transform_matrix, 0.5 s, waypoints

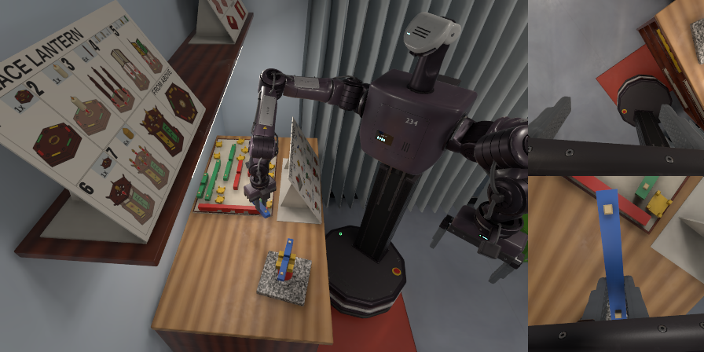R 503 -289 965, 0 -1 -100, -97 23 0, 19. L 458 306 1233, 0 1 -100, 0 -100 -1, 110. Base. Camera 981 235 1806, -50 -52 -69, -70 71 -3
right matrix: -0.230 -0.973 0.003 0.503 -0.973 0.230 -0.007 -0.289 0.006 -0.004 -1.000 0.965; gripper: 0.019
left matrix: 1.000 0.001 0.003 0.458 0.001 -1.000 0.007 0.306 0.003 -0.007 -1.000 1.233; gripper: 0.110
base: 0.000 0.000 0.000

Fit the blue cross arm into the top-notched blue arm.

right matrix: 0.329 -0.944 0.005 0.564 -0.944 -0.329 -0.005 -0.117 0.006 -0.003 -1.000 0.999; gripper: 0.000
left matrix: 1.000 0.002 0.004 0.458 0.002 -1.000 0.006 0.306 0.004 -0.006 -1.000 1.233
